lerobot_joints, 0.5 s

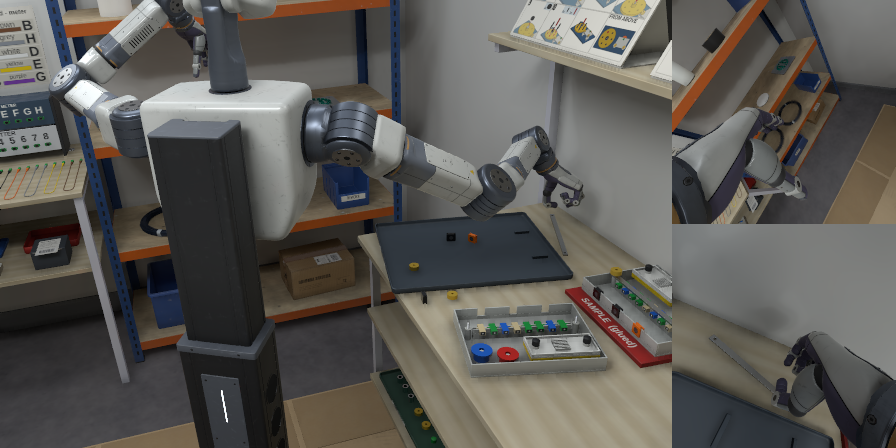R joints 37 48 -15 57 15 -76 63, 573 -665 84, 0 1 -100, 26 -97 -1, 11, tips 17 28 106, 18 64 107, 6 43 74, -10 40 66, -21 39 60. L joints 96 57 -58 103 75 -98 40, 552 297 464, 0 0 -100, -100 0 0, 96, tips 15 12 123, 21 -106 124, 4 -106 125, -13 -107 122, -28 -104 102. Torso joints 766. Base. Camera -1025 -497 814, 86 25 -44, 25 -97 -6
{"right_j1.pos": 37.1, "right_j2.pos": 47.9, "right_j3.pos": -15.2, "right_j4.pos": 57.0, "right_j5.pos": 15.2, "right_j6.pos": -75.9, "right_j7.pos": 62.9, "right_grip.pos": 11, "right_thumb_x.pos": 17.2, "right_thumb_y.pos": 28.0, "right_thumb_z.pos": 105.7, "right_index_x.pos": 17.6, "right_index_y.pos": 64.4, "right_index_z.pos": 107.2, "right_middle_x.pos": 6.3, "right_middle_y.pos": 43.5, "right_middle_z.pos": 74.2, "right_ring_x.pos": -9.7, "right_ring_y.pos": 39.9, "right_ring_z.pos": 66.3, "right_little_x.pos": -21.3, "right_little_y.pos": 39.2, "right_little_z.pos": 59.7, "left_j1.pos": 95.5, "left_j2.pos": 57.3, "left_j3.pos": -58.5, "left_j4.pos": 103.2, "left_j5.pos": 74.9, "left_j6.pos": -97.7, "left_j7.pos": 40.2, "left_grip.pos": 100, "left_thumb_x.pos": 15.1, "left_thumb_y.pos": 12.0, "left_thumb_z.pos": 123.1, "left_index_x.pos": 21.1, "left_index_y.pos": -105.7, "left_index_z.pos": 124.2, "left_middle_x.pos": 4.0, "left_middle_y.pos": -106.2, "left_middle_z.pos": 125.3, "left_ring_x.pos": -12.5, "left_ring_y.pos": -106.9, "left_ring_z.pos": 121.5, "left_little_x.pos": -28.1, "left_little_y.pos": -104.4, "left_little_z.pos": 102.2, "t1.pos": 766.1, "forward.pos": 0.0, "left.pos": 0.0, "turn_left.pos": 0.0}

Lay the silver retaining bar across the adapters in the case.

{"right_j1.pos": 45.3, "right_j2.pos": 40.3, "right_j3.pos": -18.5, "right_j4.pos": 39.5, "right_j5.pos": 6.0, "right_j6.pos": -71.5, "right_j7.pos": 71.8, "right_grip.pos": 12, "right_thumb_x.pos": 17.2, "right_thumb_y.pos": 28.0, "right_thumb_z.pos": 106.8, "right_index_x.pos": 17.6, "right_index_y.pos": 65.4, "right_index_z.pos": 108.1, "right_middle_x.pos": 6.0, "right_middle_y.pos": 43.6, "right_middle_z.pos": 75.0, "right_ring_x.pos": -10.6, "right_ring_y.pos": 39.9, "right_ring_z.pos": 65.8, "right_little_x.pos": -20.6, "right_little_y.pos": 39.2, "right_little_z.pos": 59.3, "left_j1.pos": 95.4, "left_j2.pos": 57.4, "left_j3.pos": -58.4, "left_j4.pos": 103.2, "left_j5.pos": 74.9, "left_j6.pos": -97.6, "left_j7.pos": 40.2, "left_grip.pos": 100, "left_thumb_x.pos": 15.1, "left_thumb_y.pos": 12.0, "left_thumb_z.pos": 123.1, "left_index_x.pos": 21.1, "left_index_y.pos": -105.7, "left_index_z.pos": 124.2, "left_middle_x.pos": 4.0, "left_middle_y.pos": -106.2, "left_middle_z.pos": 125.3, "left_ring_x.pos": -12.5, "left_ring_y.pos": -106.9, "left_ring_z.pos": 121.5, "left_little_x.pos": -28.1, "left_little_y.pos": -104.4, "left_little_z.pos": 102.2, "t1.pos": 766.1, "forward.pos": 0.1, "left.pos": 0.0, "turn_left.pos": 0.0}
